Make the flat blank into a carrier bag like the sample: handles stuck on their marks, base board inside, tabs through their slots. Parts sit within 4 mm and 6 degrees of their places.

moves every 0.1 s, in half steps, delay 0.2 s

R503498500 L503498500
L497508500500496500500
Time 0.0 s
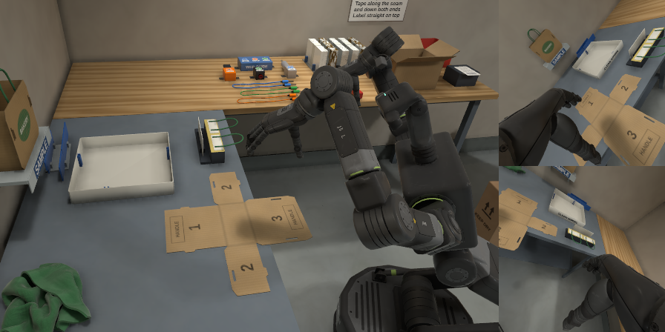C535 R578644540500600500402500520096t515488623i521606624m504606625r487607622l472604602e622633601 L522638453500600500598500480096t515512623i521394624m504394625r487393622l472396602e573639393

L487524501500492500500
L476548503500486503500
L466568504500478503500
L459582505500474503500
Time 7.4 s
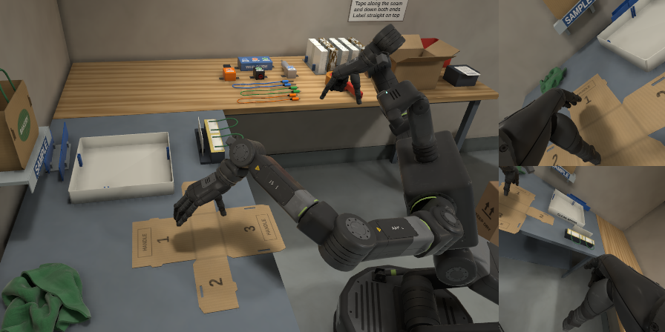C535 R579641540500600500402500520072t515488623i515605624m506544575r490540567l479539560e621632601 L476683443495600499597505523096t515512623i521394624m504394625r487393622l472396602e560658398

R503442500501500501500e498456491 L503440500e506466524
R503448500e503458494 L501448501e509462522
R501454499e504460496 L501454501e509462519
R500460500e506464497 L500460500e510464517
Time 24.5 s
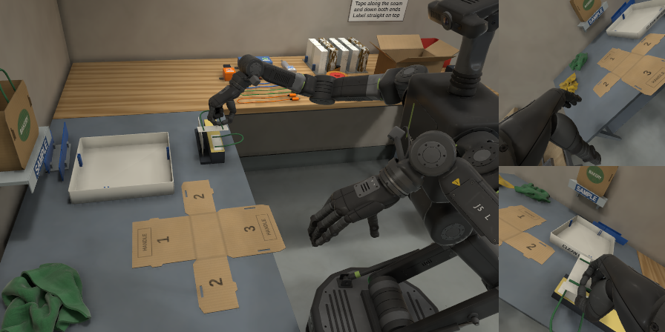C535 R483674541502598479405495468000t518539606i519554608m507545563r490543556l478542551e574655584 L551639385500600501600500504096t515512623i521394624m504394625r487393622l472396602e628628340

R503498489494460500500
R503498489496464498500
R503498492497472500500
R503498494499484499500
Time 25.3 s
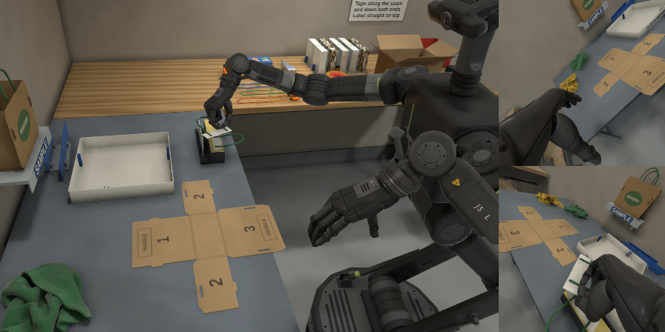C535 R484674537513596476426494433000t518539606i519554608m507545563r490543556l478542551e567652576 L551639384500600501600500504096t515512623i521394624m504394625r487393622l472396602e628628340

B500499502
B502495508
B504488517
B505481526
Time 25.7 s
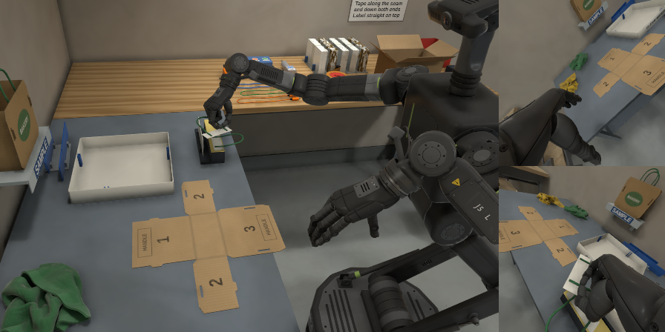C535 R484674537513596476427493432000t518539606i519554608m507545563r490543556l478542551e567652576 L551639384500600501600500504096t515512623i521394624m504394625r487393622l472396602e628628340

B507474535
B509469544
B512463553
B514458560
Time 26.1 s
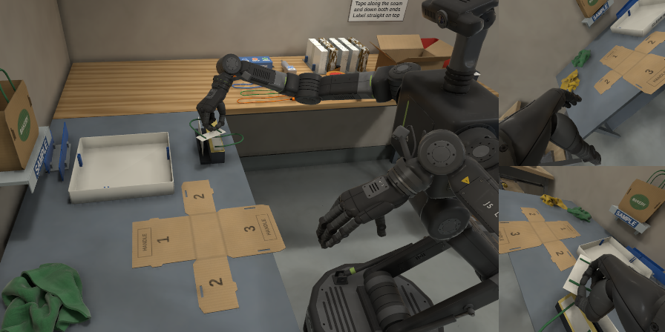C535 R478674533515596478432493427000t518539606i519554608m507545563r490543556l478542551e558652578 L556639385500600501599500511096t515512623i521394624m504394625r487393622l472396602e635628347

B515454566
B516450571
B518447576
Rt500504499i501493495 B519445579
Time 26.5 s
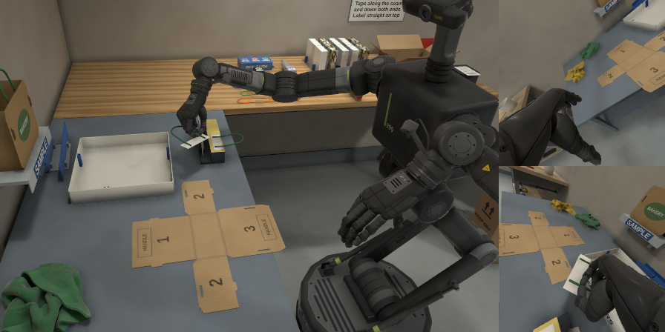C535 R464674520518596480445493417000t518539606i519554608m507545563r490543556l478542551e535652578 L566639389500600501596500528096t515512623i521394624m504394625r487393622l472396602e651628364

B520444581
B520443583
B520442584
B519443582
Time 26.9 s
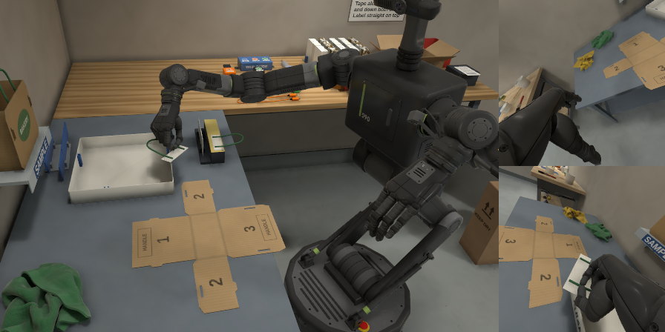C535 R450674501522596485466493406000t517539606i519554607m507545563r490543556l478542551e505652573 L579639396500600501587500549096t515512623i521394624m504394625r487393622l472396602e668628392

B519445579
B518447577
B517451571
B516453567
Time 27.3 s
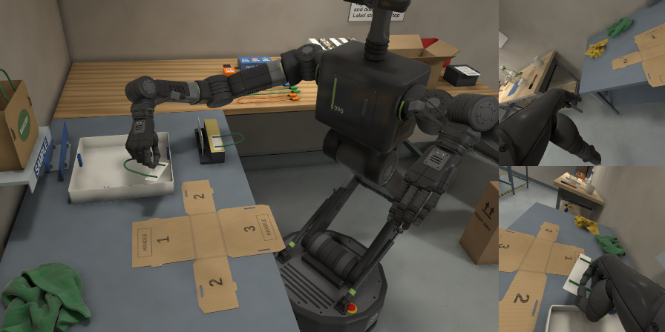C535 R439674477525596491490493401000t517539606i519554607m507545563r490543556l478542551e475652561 L591639407500600500572500569096t515512623i521394624m504394625r487393622l472396602e677628425

B514457561
B511463553
B510468545
B508474538
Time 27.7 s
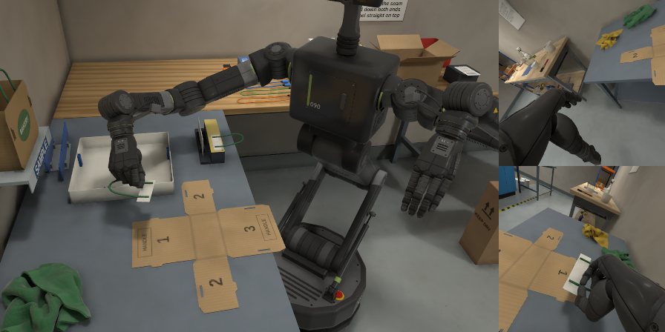C535 R435674456527596496510493401000t517539606i519554607m507545563r490543556l478542551e454652545 L597639417500600500557500582096t515512623i521394624m504394625r487393622l472396602e679628452

B506481528
B504487519
B502493509
hold
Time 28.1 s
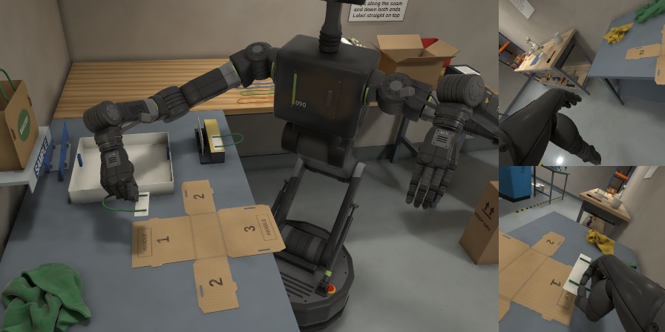C535 R435674443527596499521493402000t517539606i519554607m507545563r490543556l478542551e443652534 L600639424500600500547500588096t515512623i521394624m504394625r487393622l472396602e678628468

hold
hold
hold
hold
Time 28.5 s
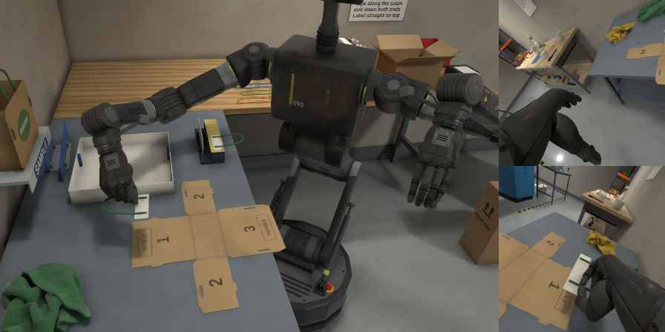C535 R435674442527596500523493403000t517539606i519554607m507545563r490543556l478542551e442652533 L601639425500600500546500589096t515512623i521394624m504394625r487393622l472396602e677628470

hold
hold
hold
R500516503
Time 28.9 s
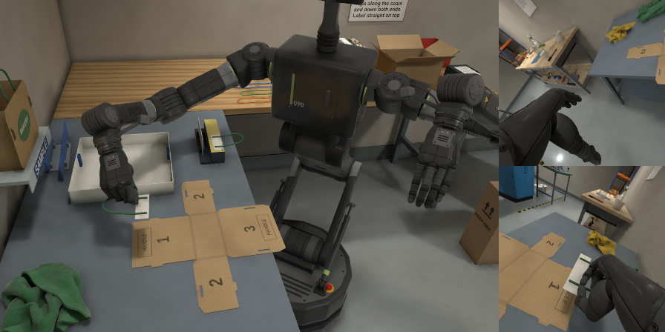C535 R435674442527596500523493403000t517539606i519554607m507545563r490543556l478542551e442652533 L601639425500600500546500589096t515512623i521394624m504394625r487393622l472396602e677628470

R499536501501498501500
R496564501506498503500
R493578501506498503500
R494588503507498502500
R496584501506498503500
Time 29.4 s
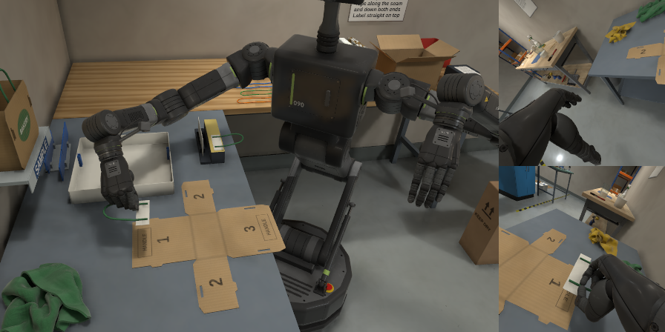C535 R435681442526597501523495403000t517539606i519554607m507545563r490543556l478542551e443654533 L601639425500600500546500589096t515512623i521394624m504394625r487393622l472396602e677628470

R496570501506498503500
R496550501503498503500
R499524501
hold
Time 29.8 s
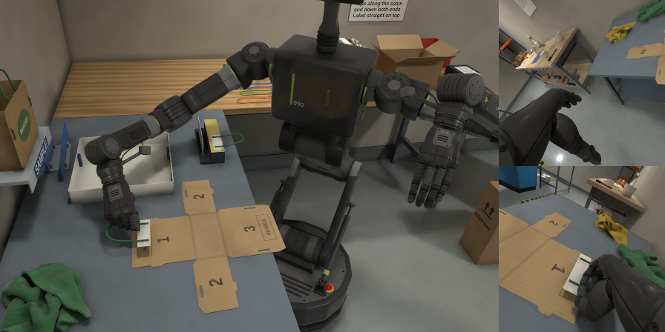C535 R434698442524597506525500403000t517539606i519554607m507545563r490543556l478542551e446659531 L601639425500600500546500589096t515512623i521394624m504394625r487393622l472396602e677628470

hold
hold
hold
R500510503501500499500
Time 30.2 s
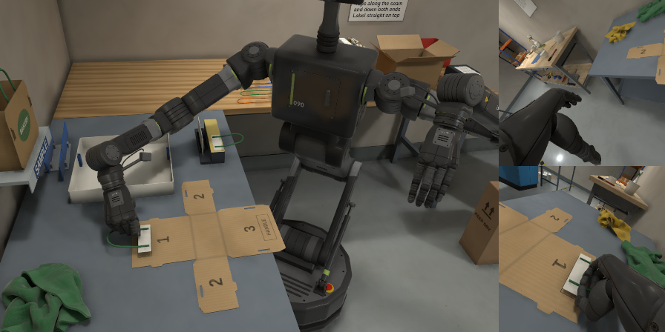C535 R434701442524597507525500403000t517539606i519554607m507545563r490543556l478542551e447659530 L601639425500600500546500589096t515512623i521394624m504394625r487393622l472396602e677628470

R500520503
R501522501
R500516500
hold
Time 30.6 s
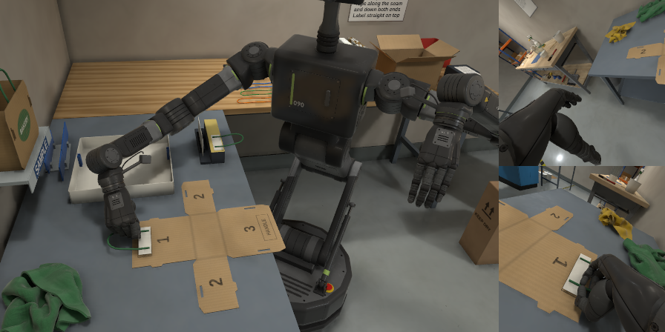C535 R433704442524597507525501403000t517539606i519554607m507545563r490543556l478542551e447660529 L601639425500600500546500589096t515512623i521394624m504394625r487393622l472396602e677628470

R498502504501500501500
hold
hold
R500502503t500503499i501495496
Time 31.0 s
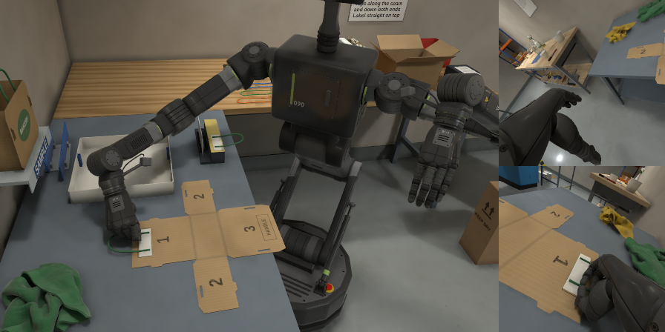C535 R434705442524597508525501403000t517539606i519554607m507545563r490543556l478542551e448660529 L601639425500600500546500589096t515512623i521394624m504394625r487393622l472396602e677628470

Rt500501500i500498499
R500504503t500499500i500501500
R500506503t500498500i500502500
R500508503t500498500i500503500
R500508503t500497501i499504501
Rt500493502i499508501m500500502r500499501l500499501
Rt500489502i498511502m500499505r500499502
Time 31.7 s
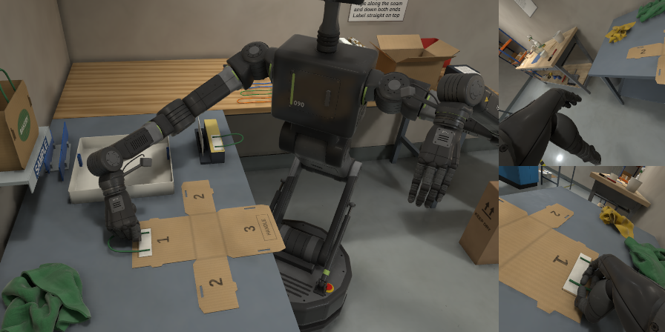C535 R434706442524597508525501403000t518538605i519555606m507545563r490543556l478542551e448660529 L601639425500600500546500589096t515512623i521394624m504394625r487393622l472396602e677628470

R500502503t500488503i498512502m500498507r500498506l501498505
R500496503t499489503i498510503m500499507r500499504l501499503
R498486504t499492502m500500506r500497504l501499506
R498474504t500499500i500501501m500500504r500499506l500499505
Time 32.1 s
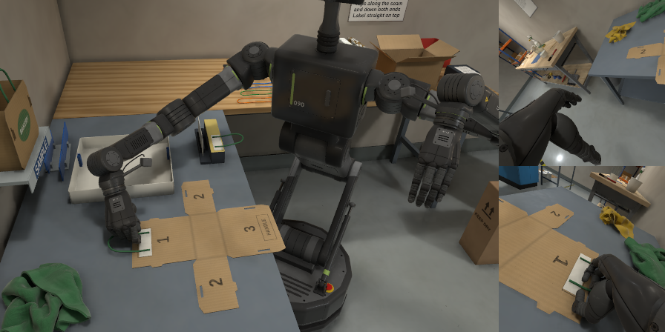C535 R434705441524597508525501403010t518529606i518564606m507543569r490541560l478540554e448660529 L601639425500600500546500589096t515512623i521394624m504394625r487393622l472396602e677628470

R500454503t500506498i501495499m500500501r500500504l500499503
R500444503t501510497i502492497m500500497r500501499l500500498
R499446501t500502500i500498500m500500501r500500501l501500501
R499458501t500498500i499500500
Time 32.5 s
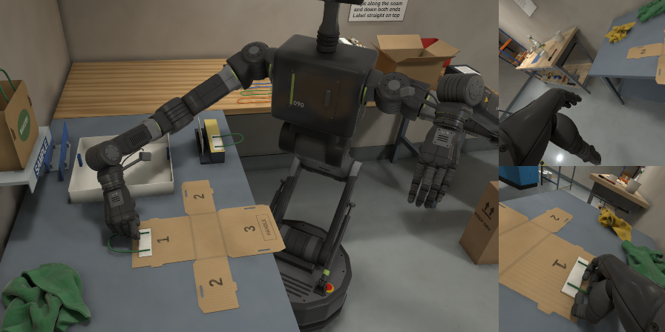C535 R434699442524597508525502403011t517528606i518565608m507543573r490540565l478539559e447659529 L601639424500600500546500589096t515512623i521394624m504394625r487393622l472396602e677628470

R501478501t500499500i500499500m500500501r500500501l500500501
Rt500499500i500500501m500500501r500500501l500500501
Rt500501500i500498500l500500499
Ri500501501l500500501
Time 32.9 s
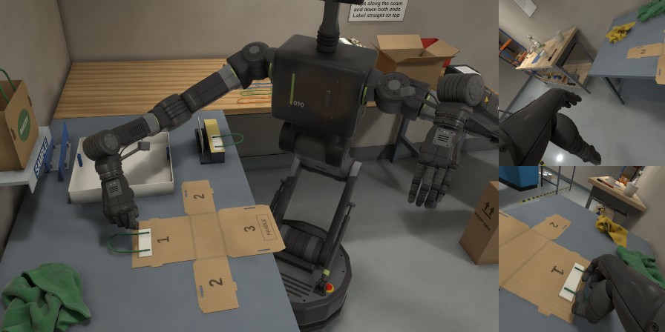C535 R434693442524597508525502403009t518530606i518563607m507543573r490540565l479539559e446656529 L601639425500600500546500589096t515512623i521394624m504394625r487393622l472396602e677628470

Ri500501500
R500504503
R506518503
R510536505
R514548506
R511548506e502520511
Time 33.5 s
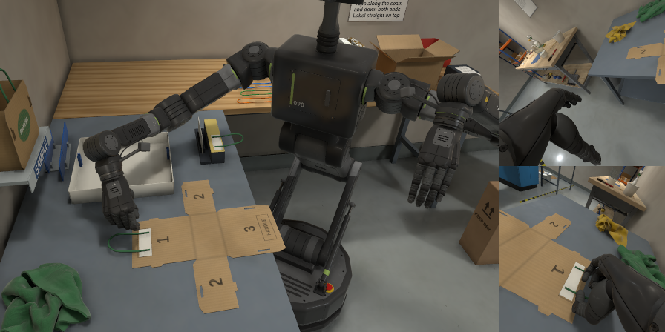C535 R434694442524597508525502403009t518530606i518564608m507543574r490540566l478539560e446657530 L601639425500600500546500589096t515512623i521394624m504394625r487393622l472396602e677628470

R507536505e502512509
R501524501
R501518501
R500514503
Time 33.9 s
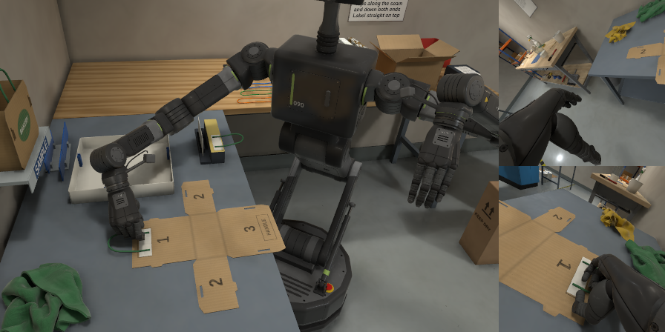C535 R436704442524597508525502403009t518530606i518564608m507543574r490540566l478539560e447661531 L601639425500600500546500589096t515512623i521394624m504394625r487393622l472396602e677628470

hold
Rt500500501
R500502503
R500494503t500499501
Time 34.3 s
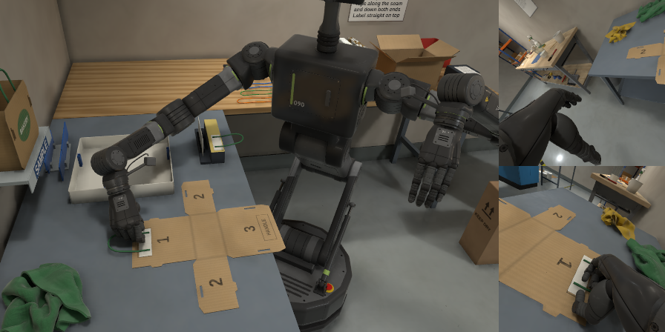C535 R436705442524597507525501403008t518530606i518564607m507543574r490540566l478539560e447662531 L601639425500600500546500589096t515512623i521394624m504394625r487393622l472396602e677628470

R500482503i499500501
R500464503i499500501
R500446503
R500442503
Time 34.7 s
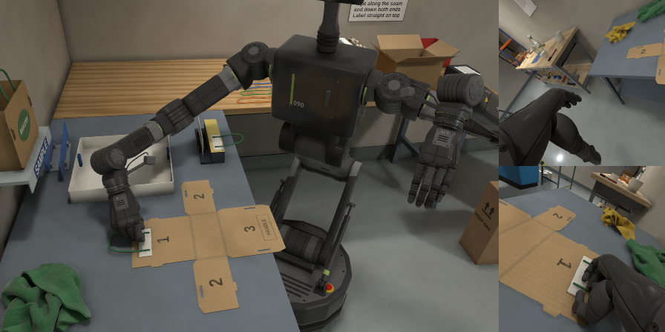C535 R436703442524597508525502403009t518530607i518564608m507543574r490540566l478539560e447661531 L601639424500600500546500589096t515512623i521394624m504394625r487393622l472396602e677628470

R500452503
R501470501i500500499
hold
hold
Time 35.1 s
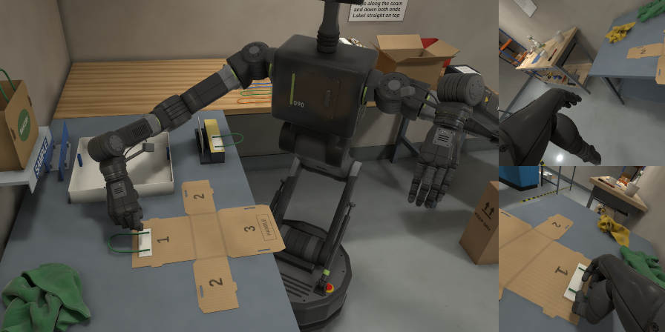C535 R436694442524597508525502403009t518530607i517564608m507543574r490540566l478539560e445658531 L601639425500600500546500589096t515512623i521394624m504394625r487393622l472396602e677628470

R500498503
hold
R500494503t500502500i500498500
R498478510t500503499i500498499m500500499l501500499
R495456518t500502500i500499500m499500500l501500500
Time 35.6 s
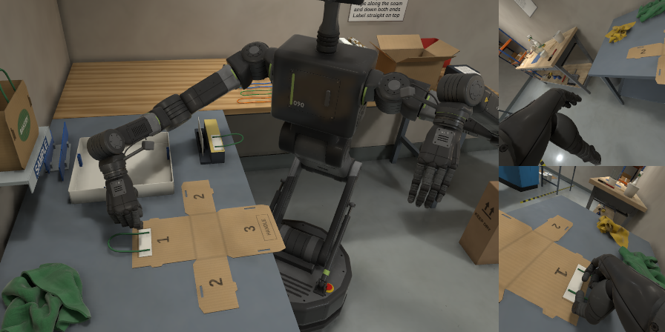C535 R436693442524597508525502403009t518530607i518564608m507543574r490540566l478539560e445657531 L601639425500600500546500589096t515512623i521394624m504394625r487393622l472396602e677628470

R490430531499498501500t500502499i500499499
R486414547499496501500t500503499i500497499m500500498r500501498l500500498
R480420570498488504500t500499500i500499500m500501500r500501500l499500500
R474438591497480506500t500501499i500497499m500500499r500500499l500500499
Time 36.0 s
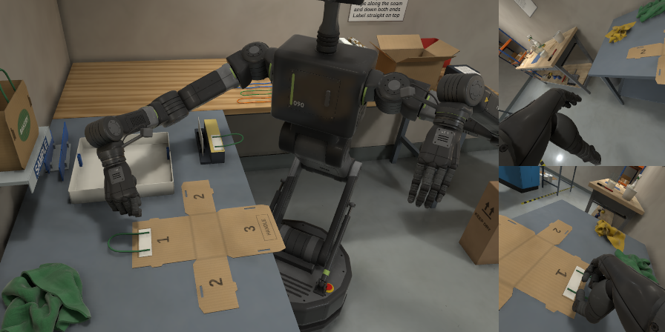C535 R435683446523597508526501404006t518532606i518563607m506543574r490540566l479539560e443655534 L601639425500600500546500589096t515512623i521394624m504394625r487393622l472396602e677628470

R471466608497472508500t500498501i500501501m500500502r500500501l500500501
R469486615495466510500e473492586
R467498619494464511500
R467500619494464511500
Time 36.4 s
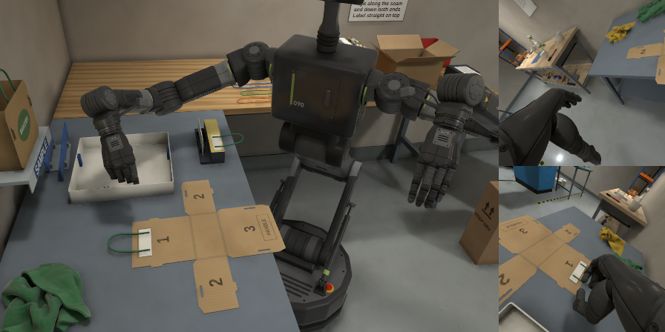C535 R429672465517598508540501408005t518533606i518561607m506543573r490540565l479539559e437652546 L601639425500600500546500589096t515512623i521394624m504394625r487393622l472396602e677628470

R467500619492464510500
R469498617491464508500
R467498619491464508500
R469500612491466508500
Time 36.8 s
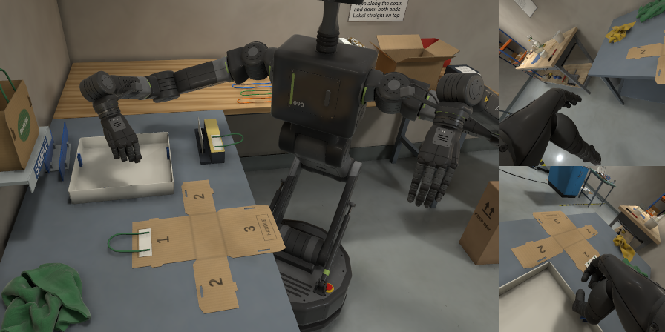C535 R423672488507600506561500421006t518532606i518562608m506543574r490541566l479539559e433651564 L601639425500600500546500589096t515512623i521394624m504394625r487393622l472396602e677628470

R473500592493472507500
R481500566496480504500
R490498536497488503500
hold
